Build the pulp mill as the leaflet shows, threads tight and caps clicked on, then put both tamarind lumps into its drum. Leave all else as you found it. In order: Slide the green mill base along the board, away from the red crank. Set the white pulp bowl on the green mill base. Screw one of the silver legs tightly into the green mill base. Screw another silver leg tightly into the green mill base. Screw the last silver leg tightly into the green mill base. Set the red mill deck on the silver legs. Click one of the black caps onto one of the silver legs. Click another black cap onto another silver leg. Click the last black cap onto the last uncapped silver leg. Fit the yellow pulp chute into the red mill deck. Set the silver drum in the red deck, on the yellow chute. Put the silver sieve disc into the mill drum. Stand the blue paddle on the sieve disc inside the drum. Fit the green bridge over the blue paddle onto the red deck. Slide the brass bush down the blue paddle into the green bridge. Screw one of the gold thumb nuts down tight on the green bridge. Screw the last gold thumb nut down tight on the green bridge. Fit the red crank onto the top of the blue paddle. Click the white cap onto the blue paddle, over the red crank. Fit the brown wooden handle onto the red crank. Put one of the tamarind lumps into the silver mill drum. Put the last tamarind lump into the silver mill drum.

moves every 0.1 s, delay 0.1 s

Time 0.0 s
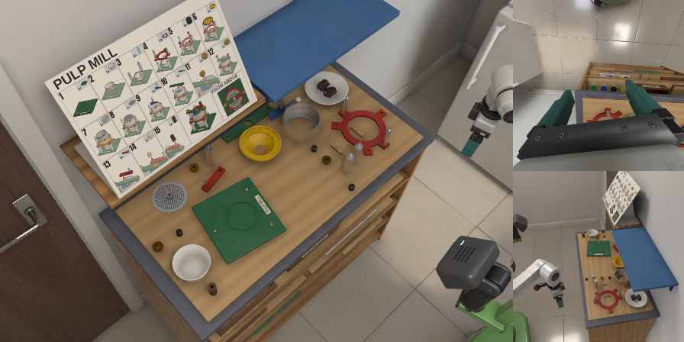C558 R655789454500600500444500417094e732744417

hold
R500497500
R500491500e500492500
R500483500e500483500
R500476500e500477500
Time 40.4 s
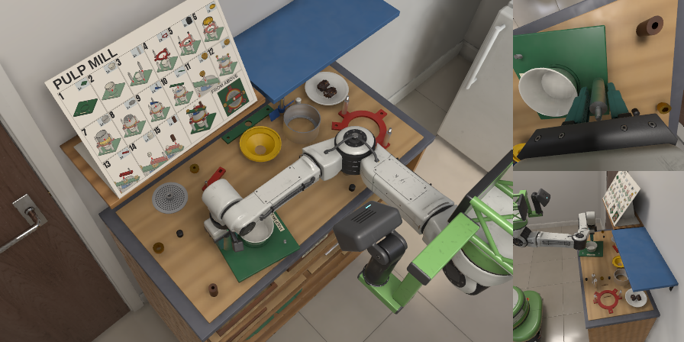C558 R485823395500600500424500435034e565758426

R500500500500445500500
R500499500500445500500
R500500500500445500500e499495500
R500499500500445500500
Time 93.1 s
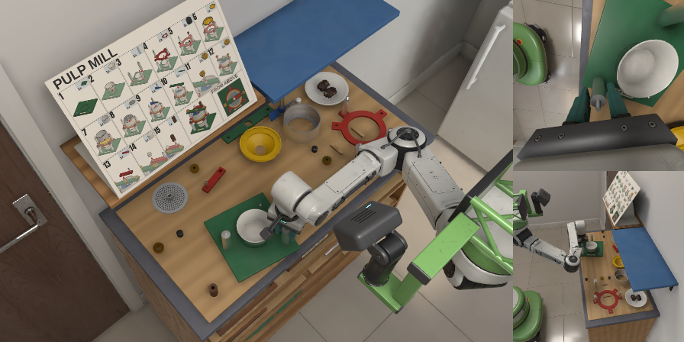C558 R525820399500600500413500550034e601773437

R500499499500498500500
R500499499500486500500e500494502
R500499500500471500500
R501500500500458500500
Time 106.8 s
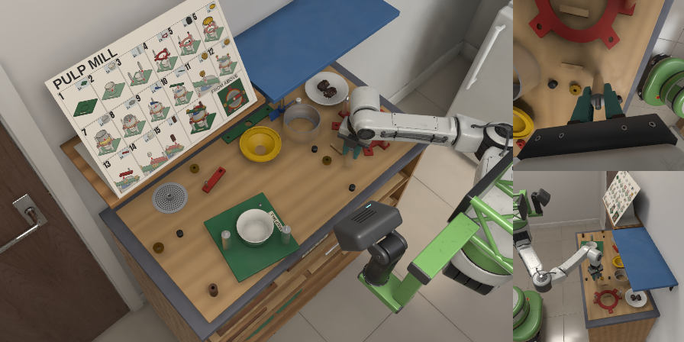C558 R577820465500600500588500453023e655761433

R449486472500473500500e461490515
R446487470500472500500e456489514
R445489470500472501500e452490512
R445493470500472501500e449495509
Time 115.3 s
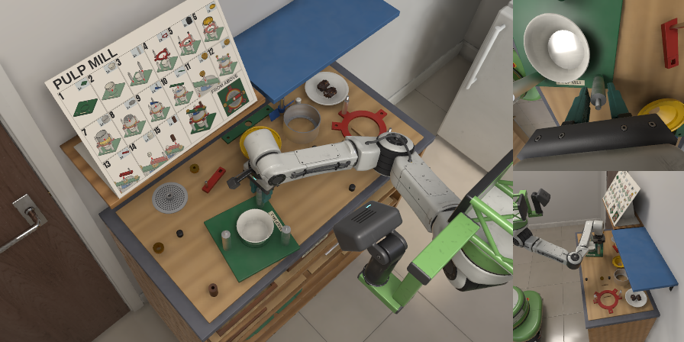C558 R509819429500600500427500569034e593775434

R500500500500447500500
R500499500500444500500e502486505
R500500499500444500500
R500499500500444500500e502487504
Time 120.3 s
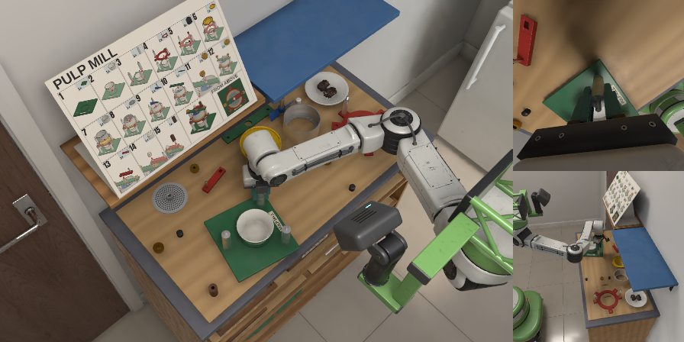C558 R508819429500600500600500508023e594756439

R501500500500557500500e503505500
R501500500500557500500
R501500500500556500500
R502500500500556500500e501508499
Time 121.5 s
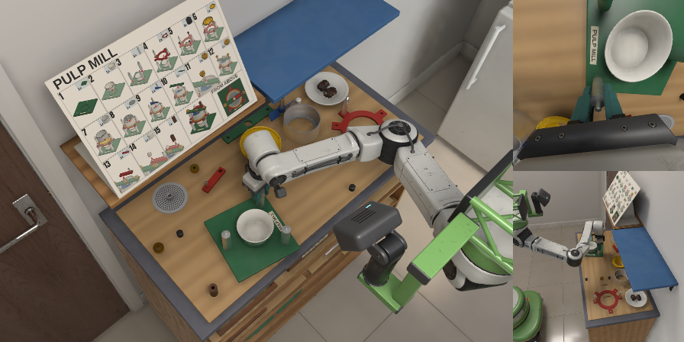C558 R508819429500600500429500429023e594766437

R502500499500557500500
R502500499500556500500e500512497
R501500499500556500500
R501500499500556500500e499511496
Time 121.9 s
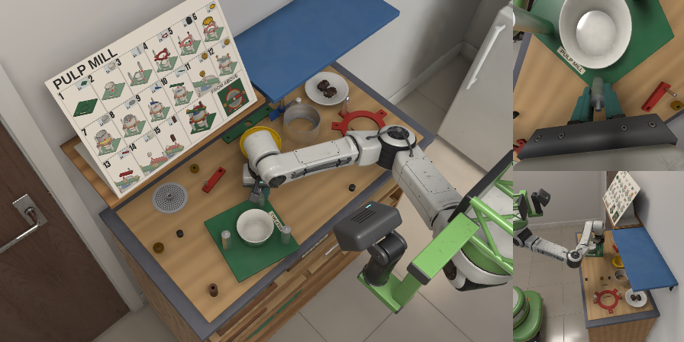C558 R508820429500600501401500513023e594770436

R501500499500553500500
R501500499500546500500
R501500499500534500500e499508497
R501500499500518500500
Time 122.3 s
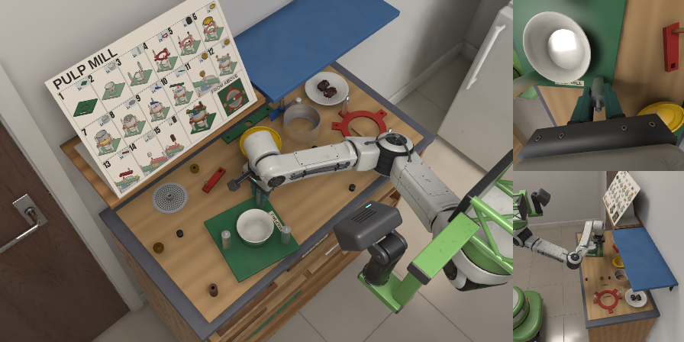C558 R508820429500600501434500575023e593775434

hold
hold
R501500499500499500511
hold
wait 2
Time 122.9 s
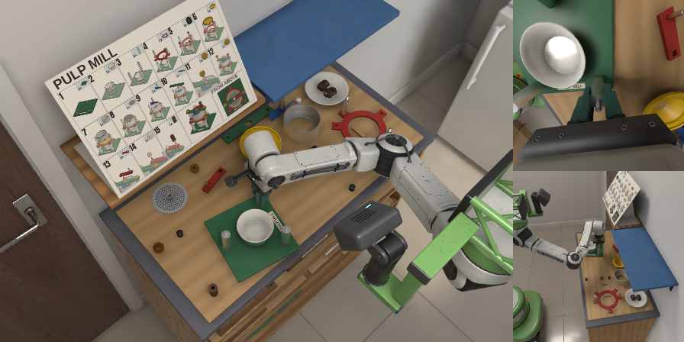C558 R508820429500600500442500581023e593776434

hold
hold
R499499500500499500500
R499499500500488500500
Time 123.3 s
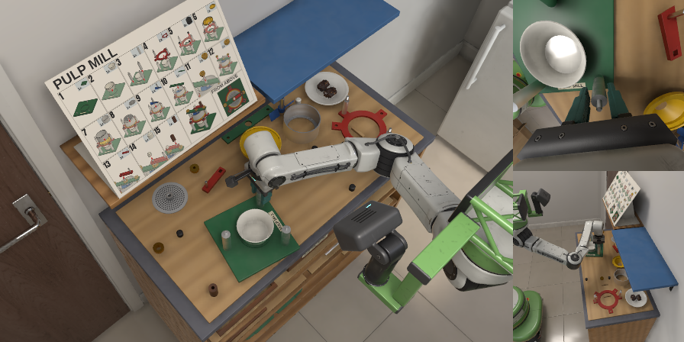C558 R509820429500600500441500581034e593776434

R500499500500473500500
R501500500500459500500e502490504
R500500500500450500500
R500499500500446500500e502486505
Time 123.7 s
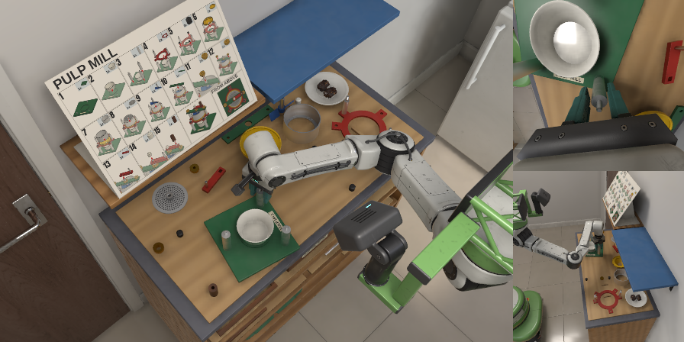C558 R509820429500600501412500548034e593774435

R500499500500444500500
R500499500500444500500
R500500500500444500500e501487504
R500500500500444500500
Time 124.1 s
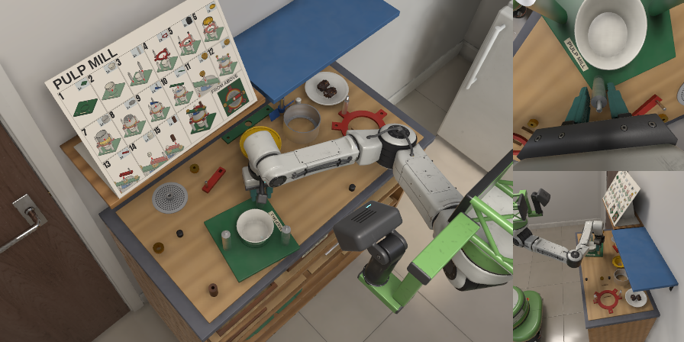C558 R508820429500600501404500470034e594769436

R501499500500444500500
R501500500500444500500e499491502
R500500500500444500500
R500499500500444500500
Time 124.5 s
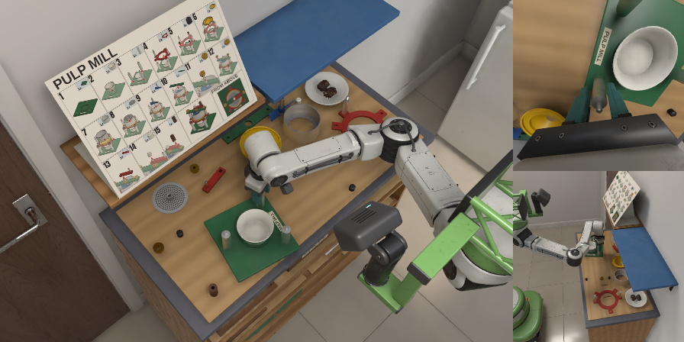C558 R509820429500600500456500410034e594765438

R500499500500444500500e499489502
R500500500500444500500
R500500500500444500500
R500499499500444500500e499492501
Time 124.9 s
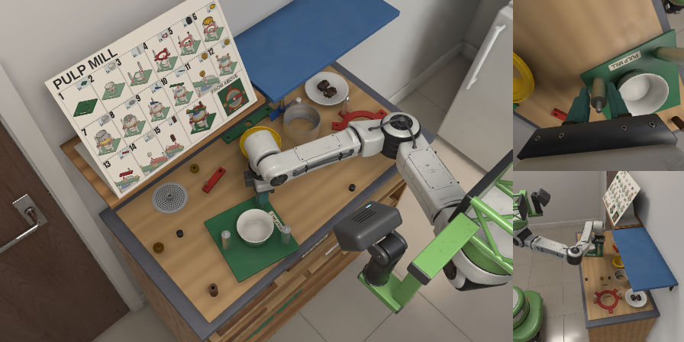C558 R509820429500600500534500406034e594761438

R500499499500444500500
R500500500500444500500e499491501
R500500500500444500500
R500499500500444501500
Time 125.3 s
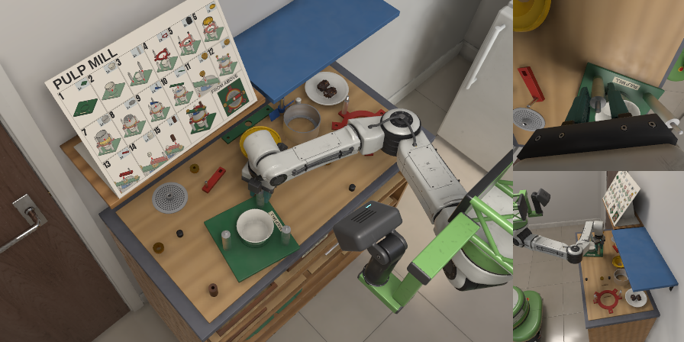C558 R509820429500600500592500460034e594758439

R501500500500444500500e501493501
R501500500500444500500
R500499500500444500500
R500499500500444501500e501493501
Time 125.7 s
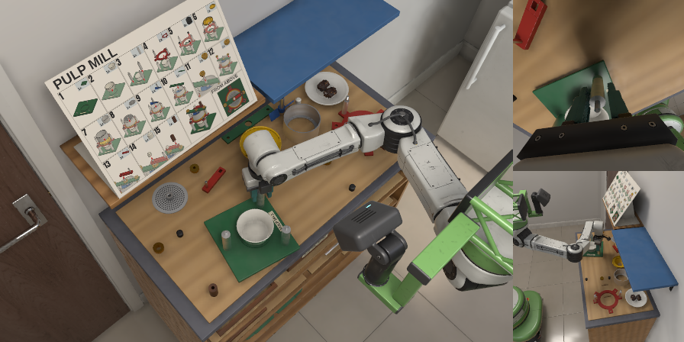C558 R509820429500600499592500539034e594755439

R500499500500444501500
R500500500500443500500
R500500500500444500500e499495500
R500500500500450500500
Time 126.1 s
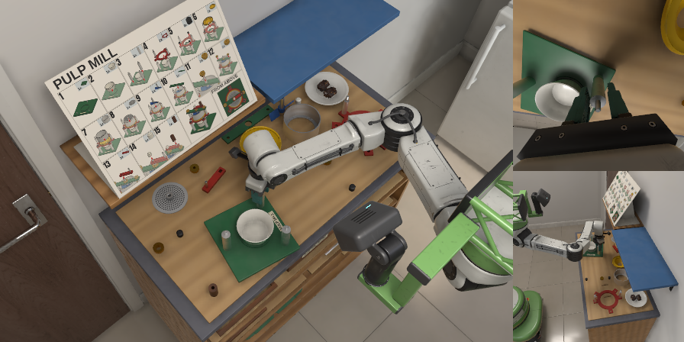C558 R509820429500600500544500590034e594753439

R500499500500459500500
R500500499500474500500
hold
hold
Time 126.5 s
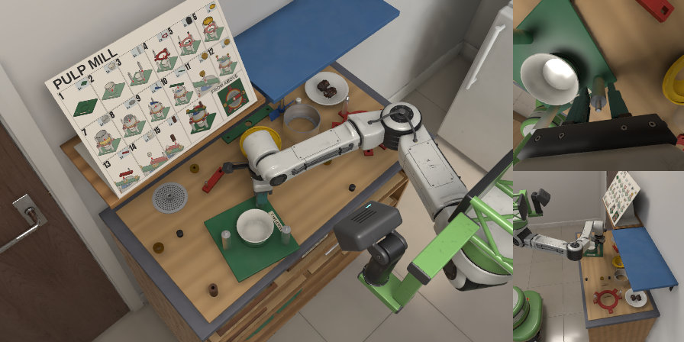C558 R509820429501600500485500599034e593752439

R500499500500500500466
hold
hold
R500500500
hold
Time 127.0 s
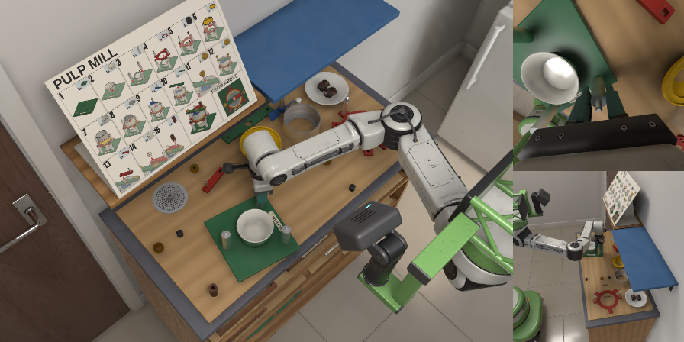C558 R509820429501600500485500599028e593752439

hold
R501500500500501500500
R501500500500512500500e500499500
R500500500500527500500
R500500500500541500500
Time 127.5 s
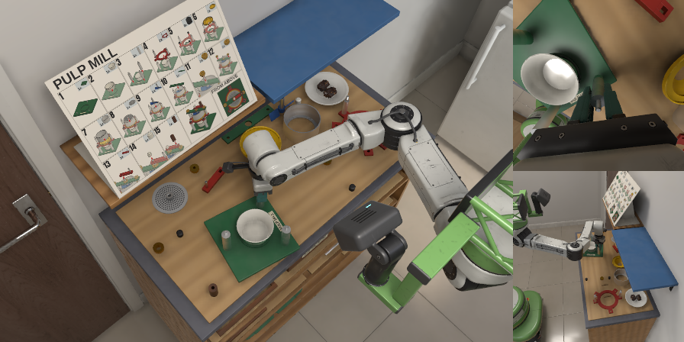C558 R509820429500600500487500599023e593752439

R500500500500550500500e500504500
R500500500500555500500
R501500500500556500500e500504500
R501500500500556500500
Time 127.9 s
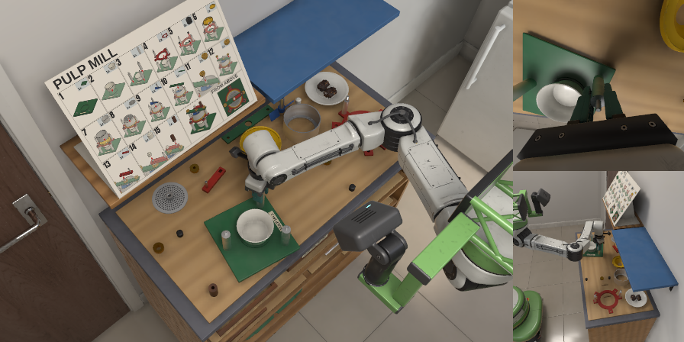C558 R508820429500600500555500583023e593753439

R501500500500556500500e501504500
R501500500500556500500
R501500500500556500500
R501500500500556500500e502505500
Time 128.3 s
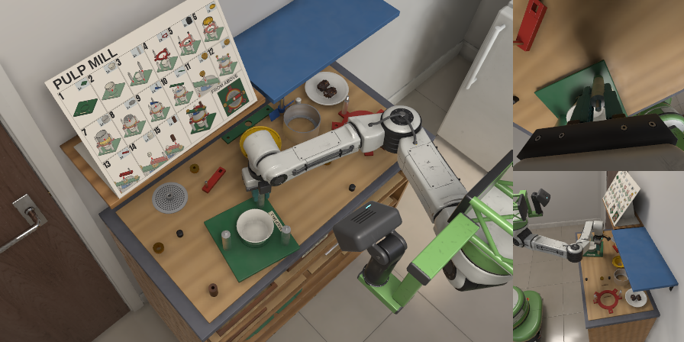C558 R508820429500600500596500527023e594755439

R501500501500556500500
R501500501500557500500
R501500500500557500500e501507499
R501500500500556500500
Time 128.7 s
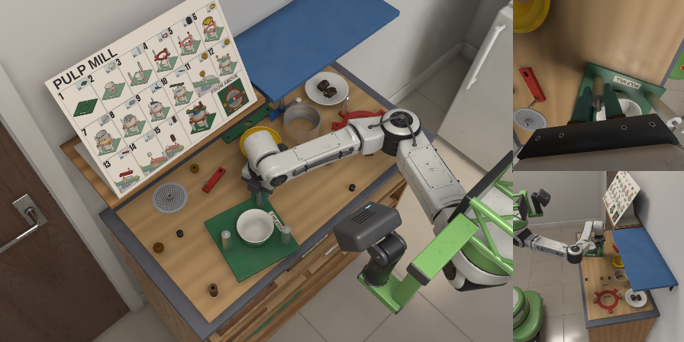C558 R508820429499600500580500441023e594758439

R502500500500556500500e501506499
R502500500500556500500
R502500500500556500500
R502500500500556500500e501508499
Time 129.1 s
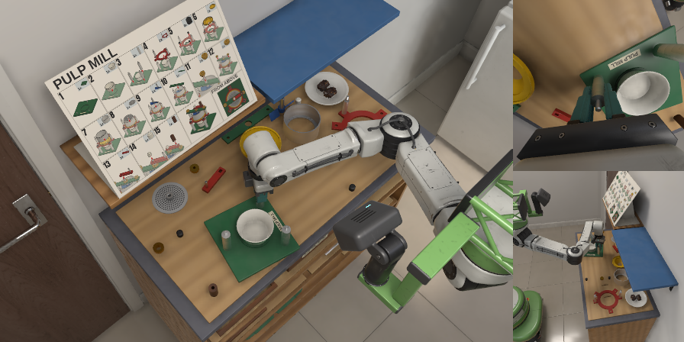C558 R508820429499600500522500403023e594761438

R502500500500556500500
R502500500499556500500
R502500500499557500500e501510498
R502500499500557500500
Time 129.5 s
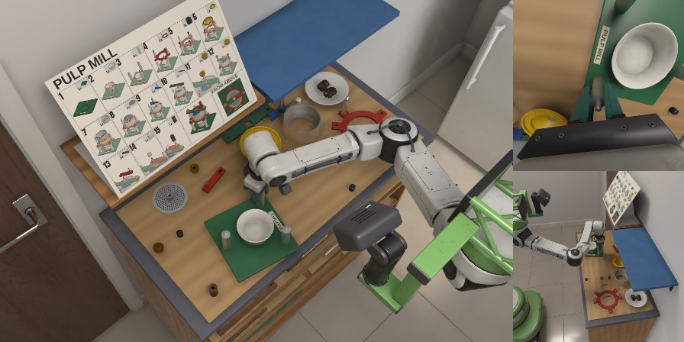C558 R508820429500600501437500423023e594765437

R502500499500556500500e500508498
R502500499500556500500
R501500499500556500500
R501500499499556500500e500513496
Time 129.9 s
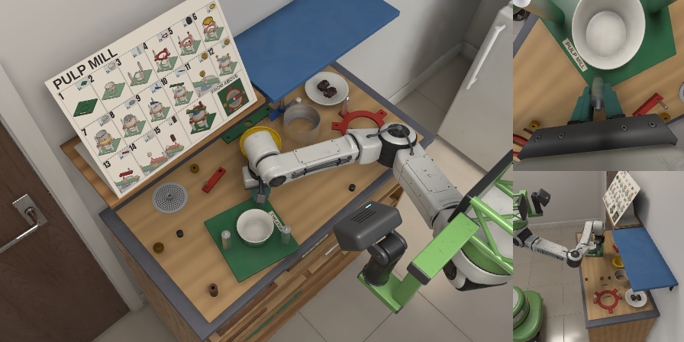C558 R508820429500600501400500493023e594769436

R501500499500555500500
R501500499500550500500
R501500499500542500500e500509497
R501500499500526500500
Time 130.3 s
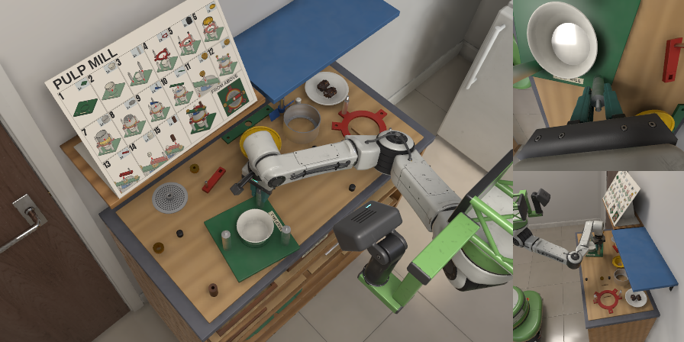C558 R508820429500600500419500559023e593775434

hold
hold
R501500499500500500500
hold
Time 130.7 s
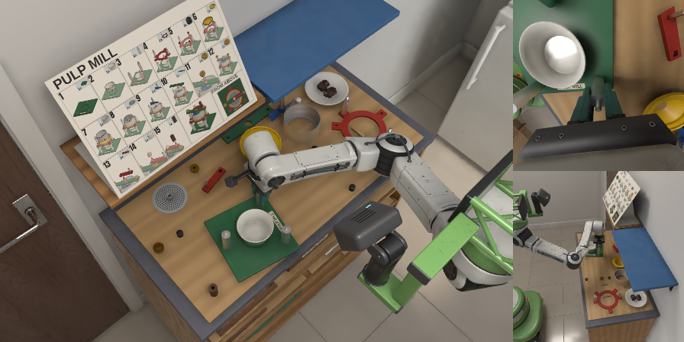C558 R509820429500600500441500581023e593776434

hold
R500499500500500500500
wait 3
R500499500500499500511
hold
R500499500500500500500
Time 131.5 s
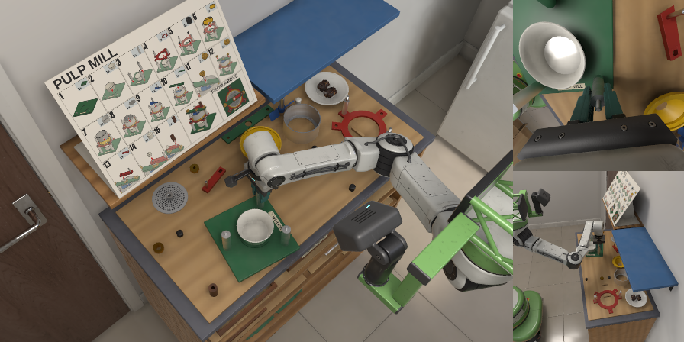C558 R508820429500600500442500581023e593776434

hold
hold
hold
R500500499500496500500
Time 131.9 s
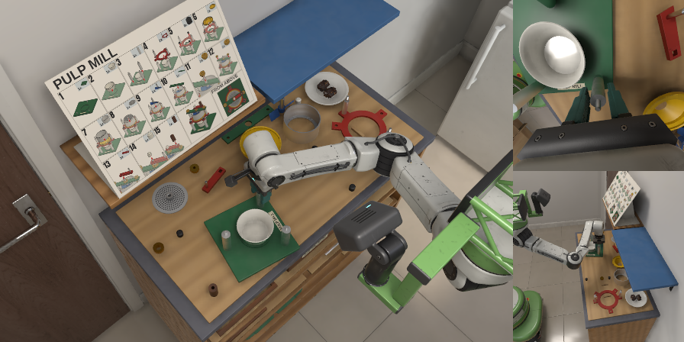C558 R508820429500600500442500581034e593776434

R501500499500484500500
R501500499500471500500
R500500500500459500500e502490504
R500500500500452500500
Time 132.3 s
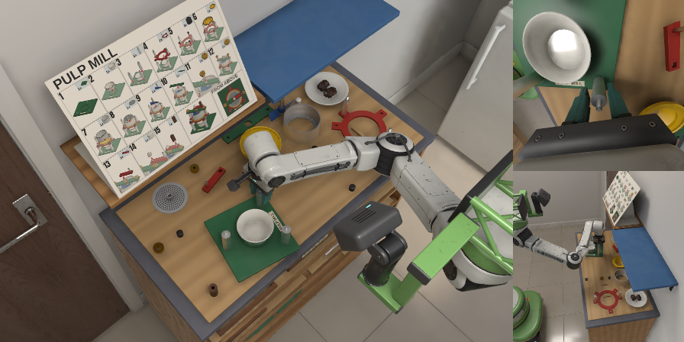C558 R509820429500600500430500571034e593775434

R500499500500449500500e503486505
R500500500500448500500
R500499501500448500500
R501500500499448500500e501490503
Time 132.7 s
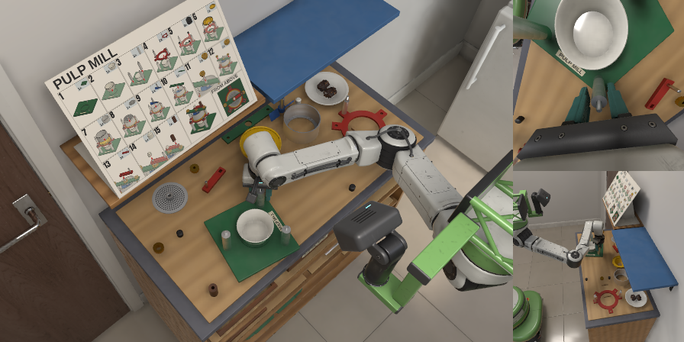C558 R508820429500600501400500501034e594770436

R501499500500448500500
R500499500500448500500
R500500500500448500500e499491502
R500500500500448500500
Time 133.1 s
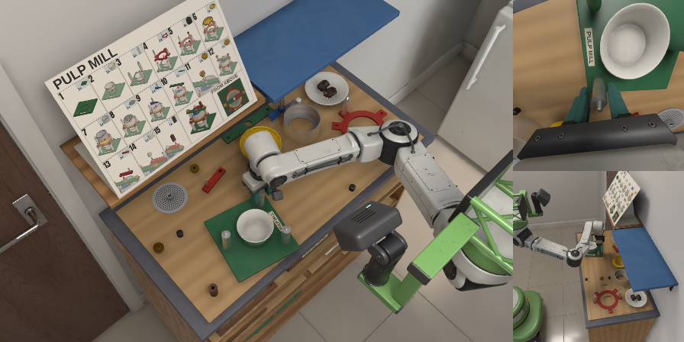C558 R509820429500600500426500432034e594766437

R500499500500448500500e500490502
R500499500500448500500
R500500500500448500500e500490502
R500500499500448500500
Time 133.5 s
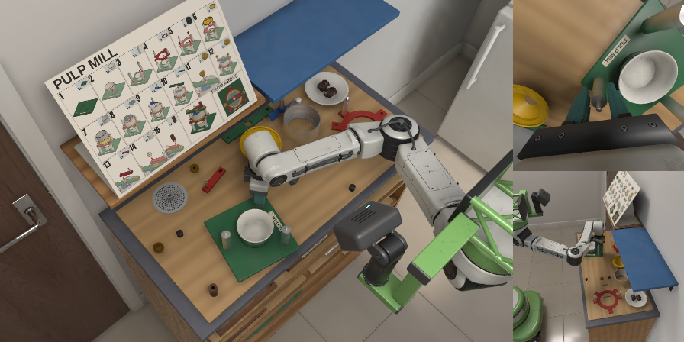C558 R509820429500600500493500400034e594762438

R500499500500448500500
R500500499500448500500e500492501
R500500500500448500500
R500499500500448500500
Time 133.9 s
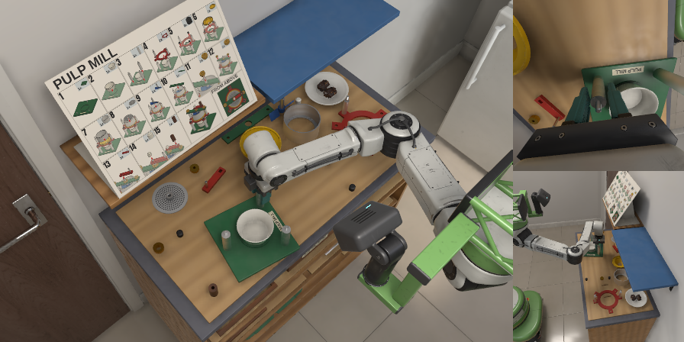C558 R509820429500600500555500417034e594759439

R500499500500448500500e500493501
R500499500500447501500
R501500500500447500500
R501500500500450500500e501493501
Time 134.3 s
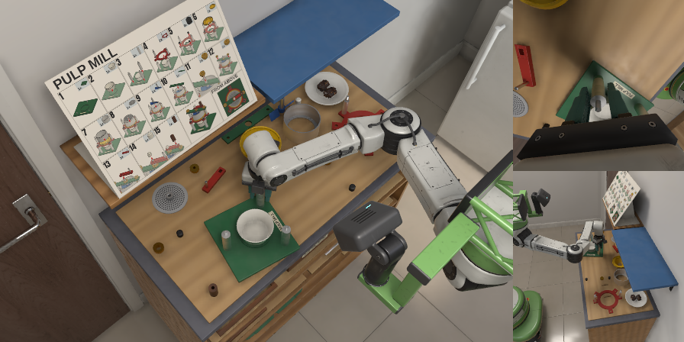C558 R508820429500600500599500487034e594756439

R500499500500456500500
R500499500500465500500
R500500500500481500500
hold
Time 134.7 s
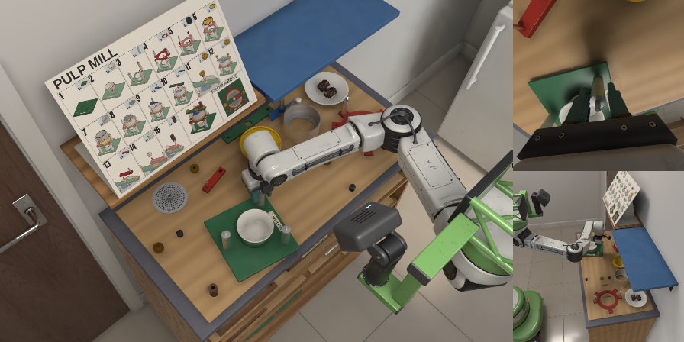C558 R509820429500600500588500548034e594754439

R500500500500499500500
R500500500500500500466
hold
hold
hold
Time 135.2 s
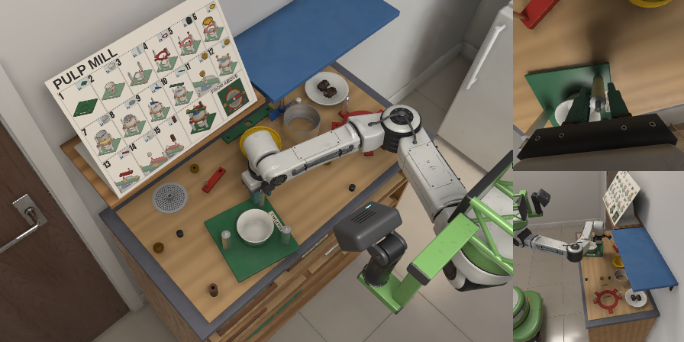C558 R509820429500600500585500553034e594754439

hold
hold
R501499500
hold
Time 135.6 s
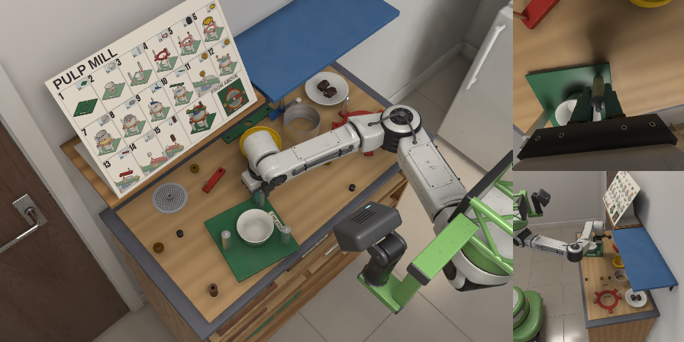C558 R508820429500600500585500553023e594755439

R501499500500503500500
R501499500500515500500
R501499500500528500500e501501500
R501499500500540500500
R501499500500548500500
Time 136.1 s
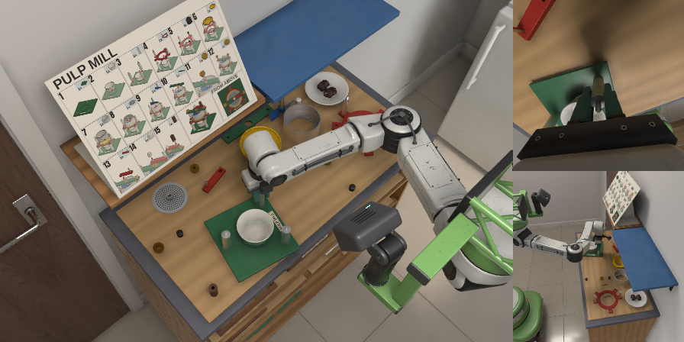C558 R508820429500600500594500535023e594755439

R501499500500552500500e502504500
R501499500500552500500
R501499500500552500500
R501499500500553500500e501504500
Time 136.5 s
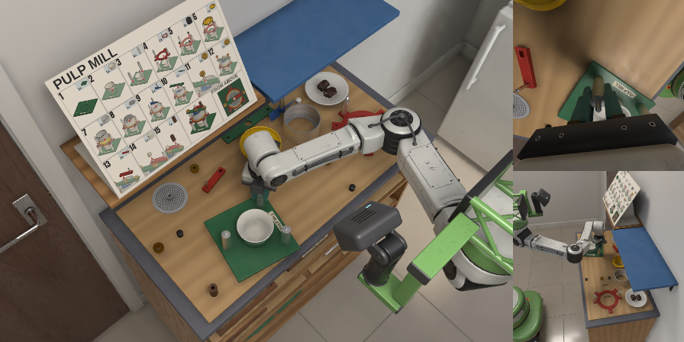C558 R508820429500600500594500466023e594757439

R501499500500553500500
R501499500500552500500
R501499500500552500500
R501499500500551500500e501506499
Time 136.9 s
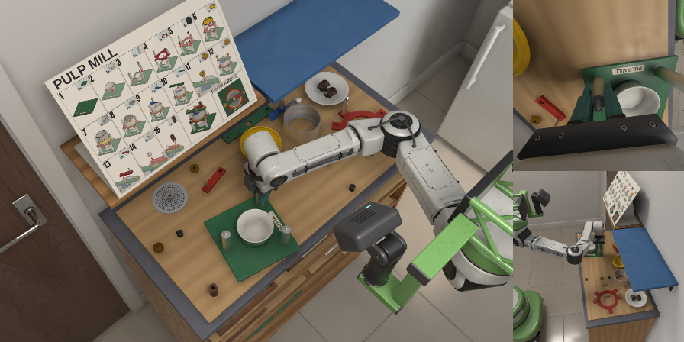C558 R508820429499600500545500411023e594760439

R501499500500544500500
R501499500500537500500
R501499500500533500500
R501499500500530500500e500504499
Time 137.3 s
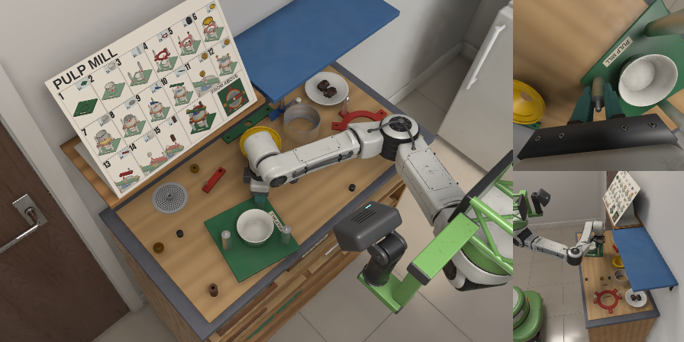C558 R508820429500600500484500401023e594763438

R501499500500529500500
R501499500500529500500
R500499500500529500500e499504499
R500499501500527500500
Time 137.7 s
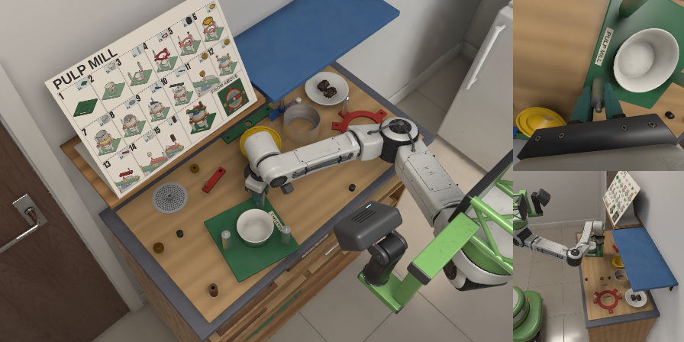C558 R509820429500600500446500416024e594765437

R500500501500518500500
hold
hold
R501500500500502500500
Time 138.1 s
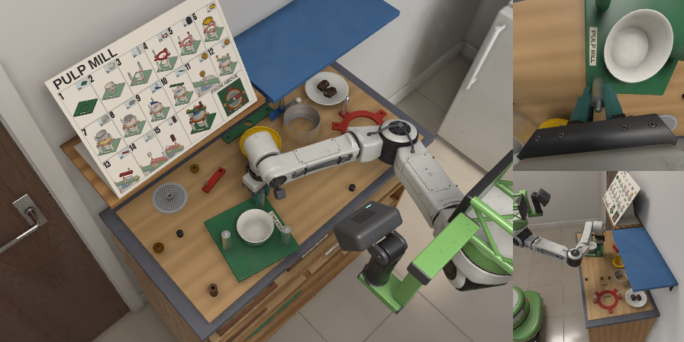C558 R508820429500600500427500432023e594766437

R501500500500509500500
R501500500500518500500e500501500
R500500501500523500500
R500500501500524500500
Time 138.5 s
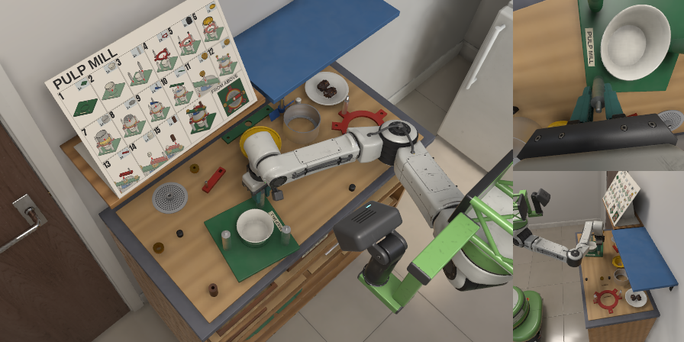C558 R509820429500600500419500441023e594766437

R501500501500525500500
R501500500500523500500
R501500500500515500500
hold
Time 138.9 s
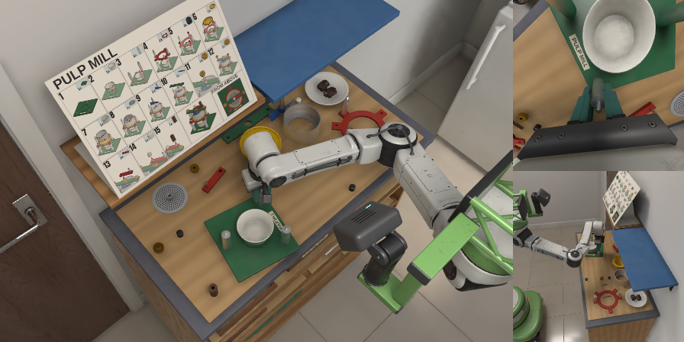C558 R508820429500600500405500470023e594768437

R501500501
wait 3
R500499500500501500513
hold
hold
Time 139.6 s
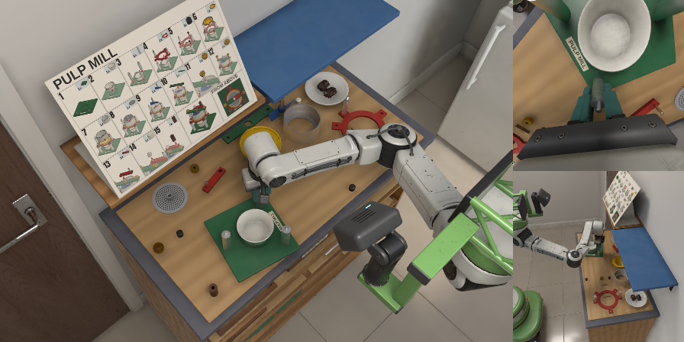C558 R508820428500600500403500474023e594769436

hold
hold
hold
hold
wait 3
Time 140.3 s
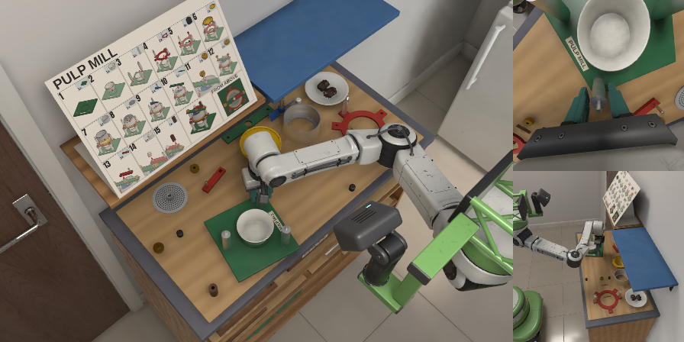C558 R508820429500600500403500475036e594769436

R500499500
R500492500e500492502
R500483500
R500479500
R500480499
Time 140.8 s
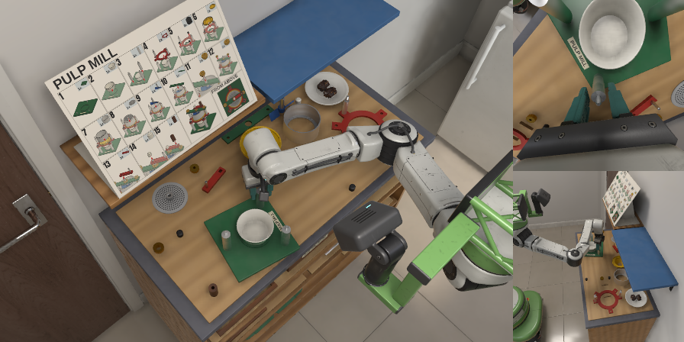C558 R508817429500600500403500475036e594766437

R500483500
R501486500
R501488500500501500500
R502489501500501500503
